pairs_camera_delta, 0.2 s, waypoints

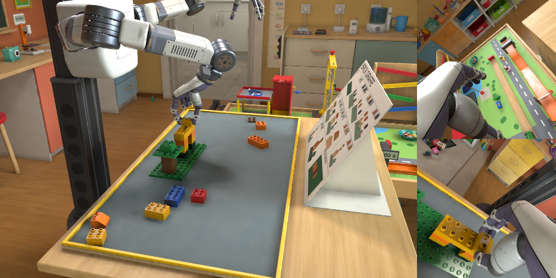R -64 -57 1148, 2 92 40, -96 -9 26, 25, tips 15 26 124, 23 66 125, 7 66 125, -10 43 56, -22 42 51. L 156 -507 1586, 1 92 40, -97 -9 24, 96, tips 15 12 123, 21 -106 124, 4 -106 125, -13 -107 122, -28 -104 102. Camera 517, -1 -91 -40

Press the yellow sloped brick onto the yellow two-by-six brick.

R: position x=+0 y=+9 z=+4 rotation rx=+0.1 ry=-0.1 rz=+0.1 grip=-14 thumb thumb_x=+3 thumb_y=+32 thumb_z=-12 index index_x=-2 index_y=-17 index_z=-5 middle middle_x=-1 middle_y=-16 middle_z=-6 ring ring_x=+0 ring_y=+0 ring_z=+0 little little_x=+0 little_y=+0 little_z=+0 | L: position x=+1 y=+1 z=-1 rotation rx=+0.0 ry=+0.0 rz=+0.1
